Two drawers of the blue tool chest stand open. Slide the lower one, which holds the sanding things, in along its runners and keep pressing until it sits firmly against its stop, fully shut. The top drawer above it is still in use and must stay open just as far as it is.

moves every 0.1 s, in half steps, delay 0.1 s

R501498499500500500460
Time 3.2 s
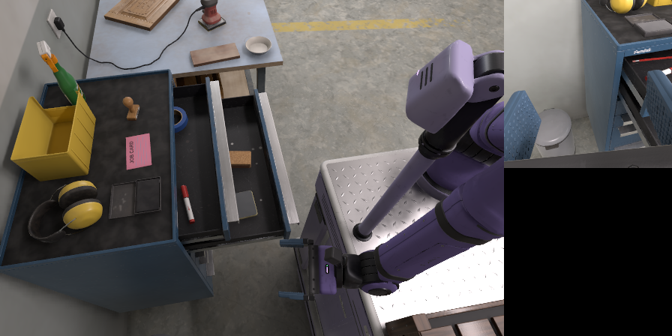C558 R511672290401512508506484599094e593569303

R514492506499502496460
R533480516496504490460
R560468522493508483460
R584458522489512475460
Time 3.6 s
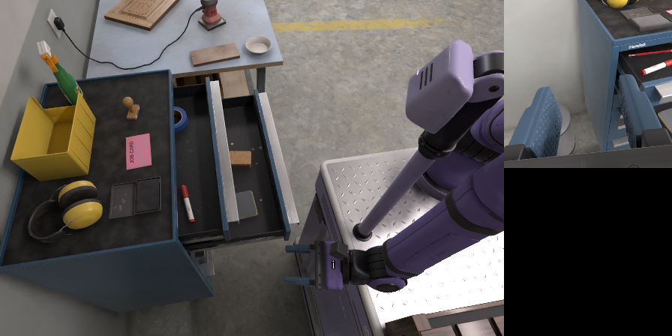C558 R515670292402517510507486599042e595565306

R598454517487514474468
R603456507487514474500e582438574
R606458502487516474500e581446573
R606460499489518475500e572456575
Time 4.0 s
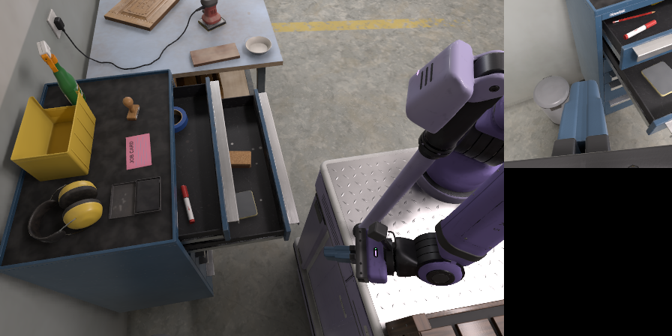C558 R537660295409537516515494599000e611551321

R605460503490518474500e566462578
R606460510490518474500e562466584
R606458520490520474500e553472592
R602456530493520474500
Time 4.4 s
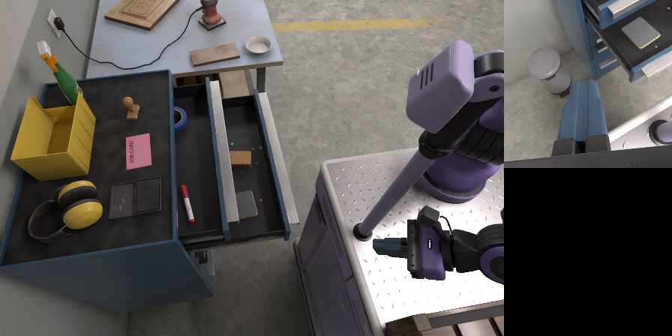C558 R560652296420555523527498596000e626542338

R595454544496522474500
R589454555497524473500
R577454568499524474500
R566452583499526474500
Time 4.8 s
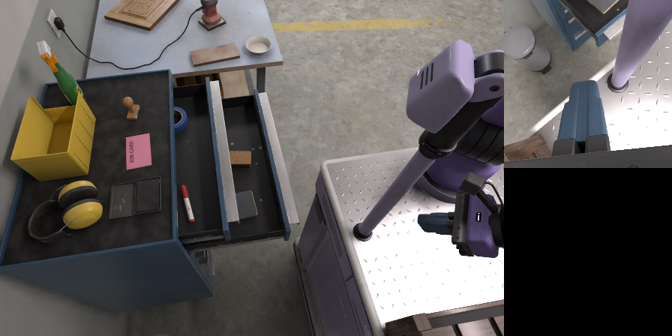C558 R580642306436570532541496591000e639538359

R550454592497526476500e553508614
R537458598497526476500e550516613
R521464605496528477500e550520605
R505472608494528478500e553524592
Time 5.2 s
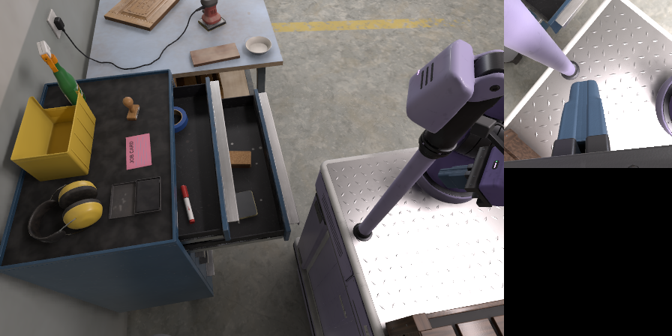C558 R590633326455580539556491582000e651540383

R485486604493526480500e546524569
R464500598491526484500e534516542
R444514590491524490500e516506512
R432524580492520494500e499496487
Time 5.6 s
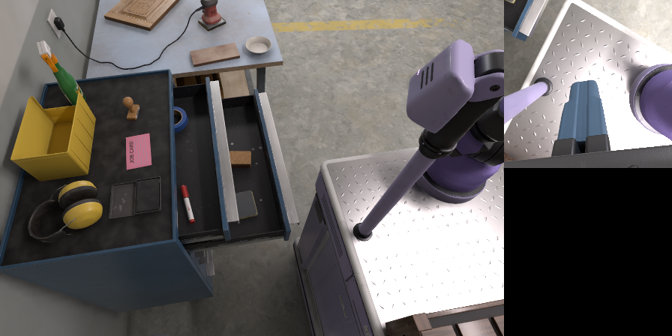C558 R586631348474588539569488571000e661544399

R424534571493516498500e484488466
R418540567494514502500e472482453
R420548563496512504500e459480442
R421552559495510507500e449480436
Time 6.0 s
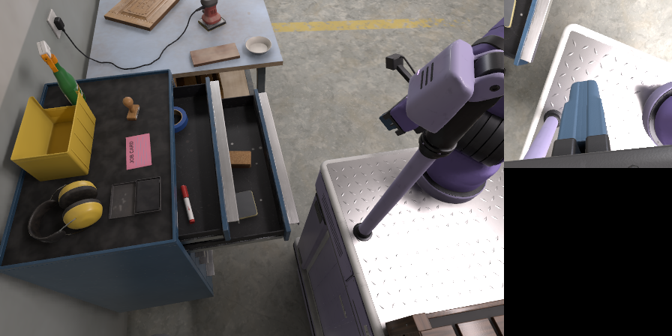C558 R570639364479591537577492563000e659542393

R423560558494508508500e438482430
R426566555492506509500
R429568552492504512500
R430572551491504514500
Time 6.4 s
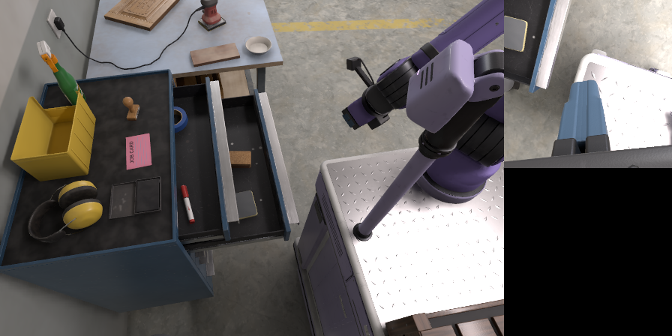C558 R554653377476591533580499559000e645539379

R435576553489502518500
R437578553488500519500
R450572549486498518500
R461560543488498516500
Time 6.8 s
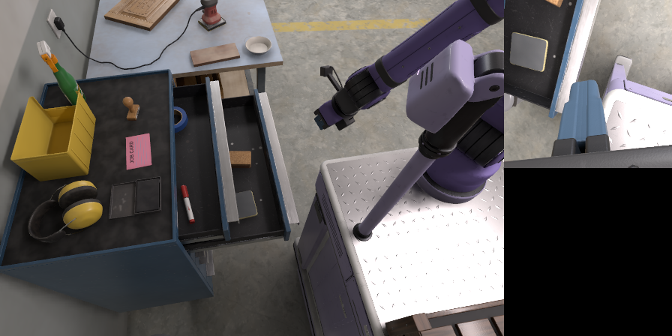C558 R541669388466590526580514558000e621540360

R468554539488498516500
R469560541485498519500
R469574549480498523500e370552514
R474580549474496525500e358566527
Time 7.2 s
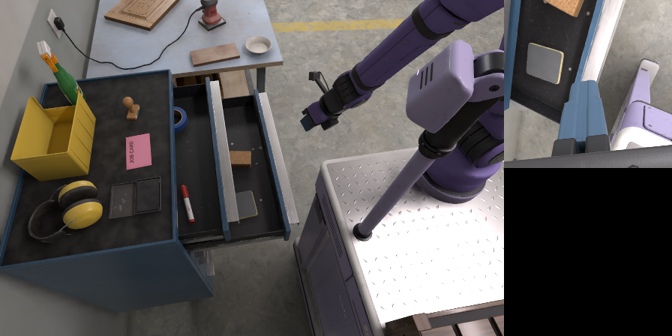C558 R534682397453587515576531557000e599546359

R485578546473496527500e364576549
R491574541471496528500e373582568
R495570534471498528500e386588580
R500566530471498528500e400594589
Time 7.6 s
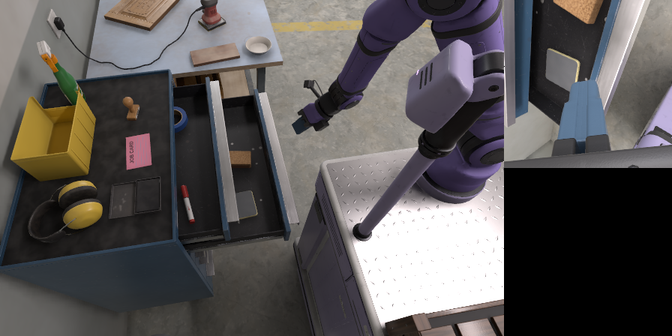C558 R530699407436577497566556550000e571561369

R504562526471498528500e414598595
R506560522471500528500e425604602
R509558519473502530500e439608603
R510558515474502531500e449614602
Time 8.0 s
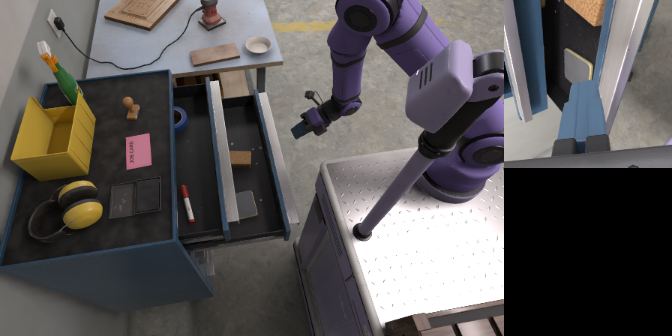C558 R531713412422560483551577537000e553581389

R511556512476504530500
R511556509477506531500
R511554509478506533500
R510556505478508533500e499620598
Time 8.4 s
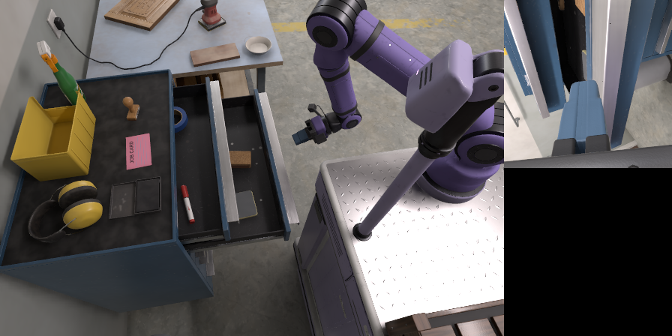C558 R532725415410536477532592521000e544606410

R506560500480510531500e520618613
R499564496481512530500e540616620
R491562492484510527500e550612608
R484556491487508522500e549598585
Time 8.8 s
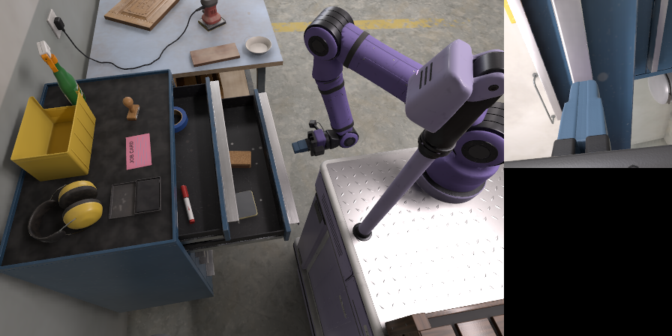C558 R533739415402511481510599505000e548632434

R478546490492506515500e540576560
R481530490497504508500e528548537
R489512494
hold
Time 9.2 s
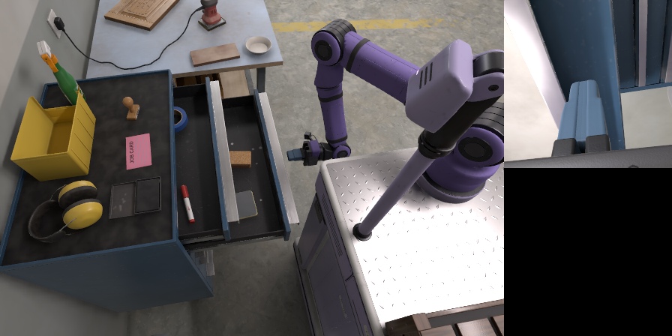C558 R528747414401500485500600500000e557649448

hold
hold
R501498499
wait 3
R481498493e511500512
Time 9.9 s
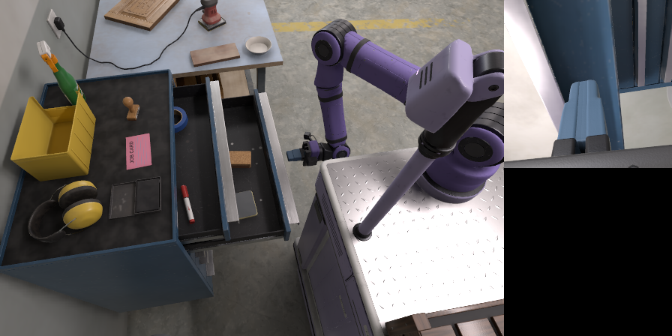C558 R528747413401500485500600500000e557649448

R458500489499498501500e516500518
R447500488e505498506
R445498490
R451498490
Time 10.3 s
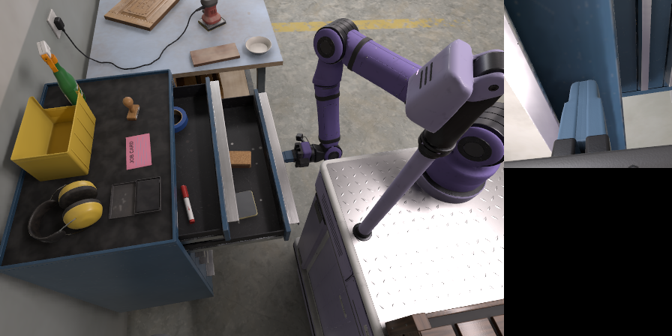C558 R519748412401500484500600499000e559649450

R459498491
R462498491
R458498489
R446498487
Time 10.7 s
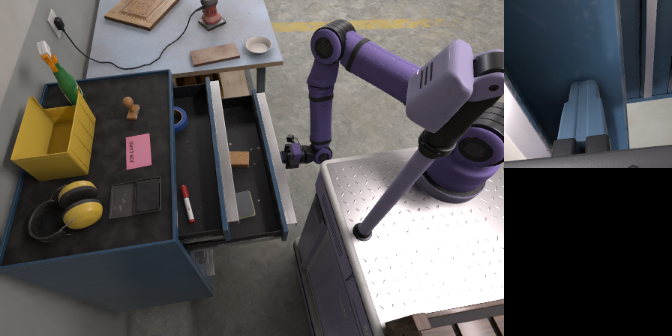C558 R510748410401500484500600499000e556648447

R434498486
R422498484
R413498484
R403498482
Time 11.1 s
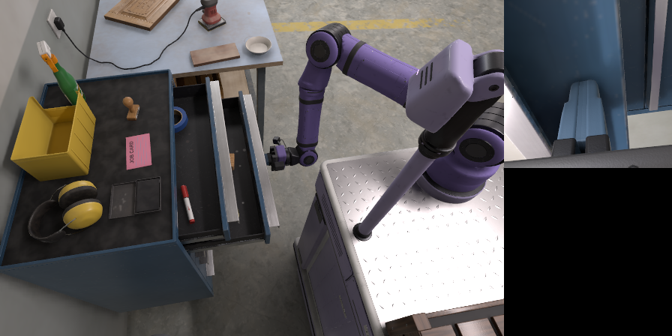C558 R495748408401500484500600499000e552647442

R399498480
R395500478e462504445
R395500478e462506443
R392498478
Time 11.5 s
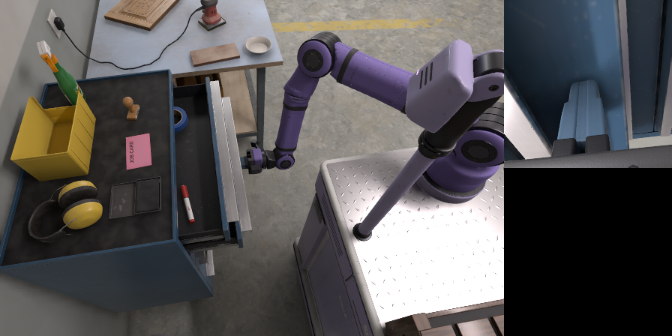C558 R472748404401500484500600499000e545648433

R396498480
R403498482
R416498484
R426498486
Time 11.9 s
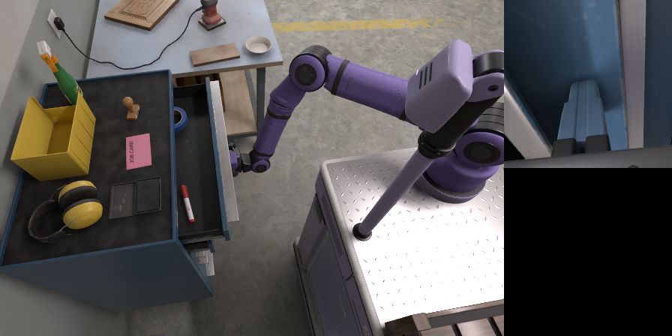C558 R450748401401500484500600499000e539652424

R437498486
R450498489
R459498491
R469498493
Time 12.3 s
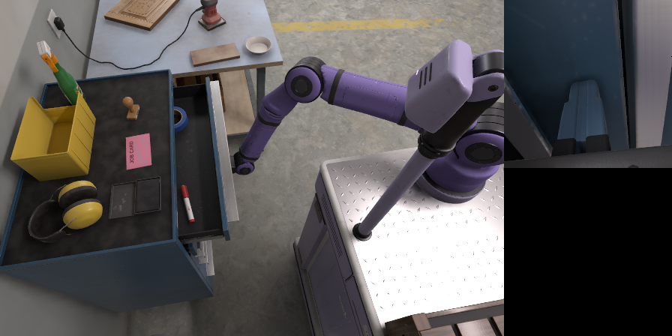C558 R436748399401500484500600499000e536657417

R476498494
R482498495
R485496495
R485498495
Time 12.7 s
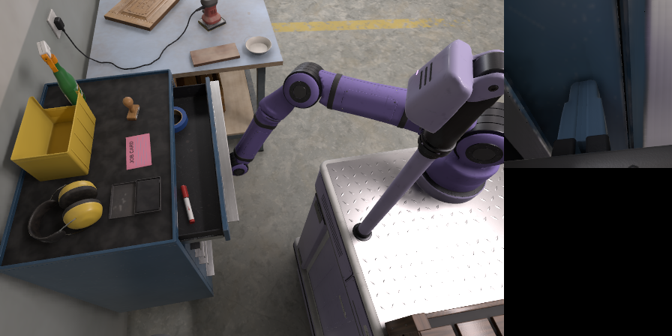C558 R432748398401500484500600499000e534659415

R482498495
R480498496
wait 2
R507498499
R537498505
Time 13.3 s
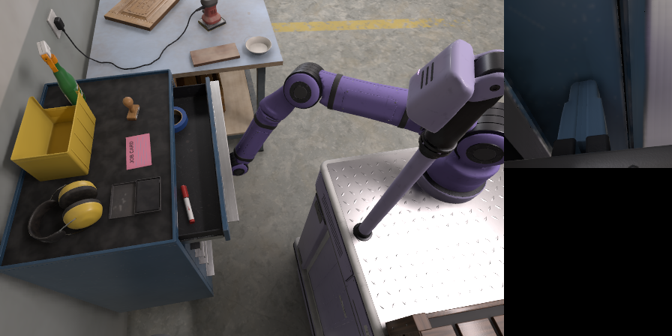C558 R432748398401500484500600499000e534659414

R576500513e518474538
R598500517
R608502519
R608506516
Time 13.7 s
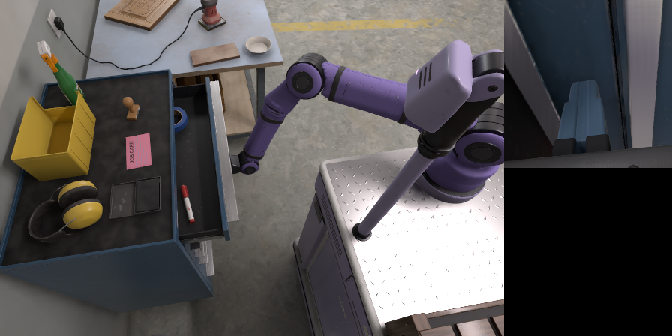C558 R445748400401500484500600499000e537655421

R608504519
R608502519500500500540
R607498518500500500540
R604496517501498501540
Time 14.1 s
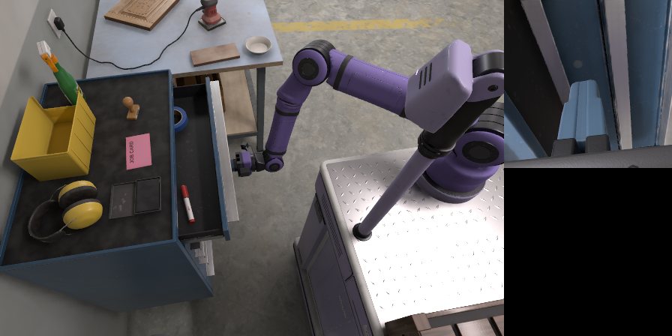C558 R468750404401500485500600500006e542650429

R588496515501498501540
R566498511499500501540
R537498505499500501527
R514498501
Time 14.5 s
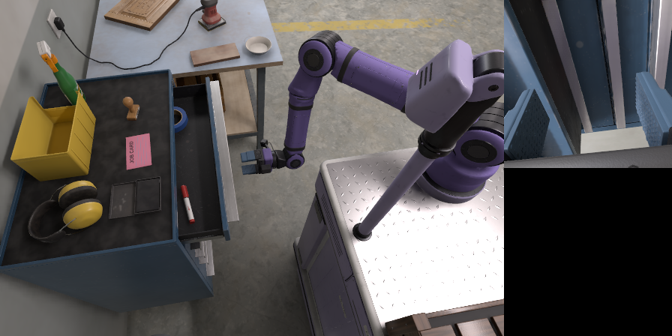C558 R486750407401500484500600500086e547648435

hold
hold
hold
hold
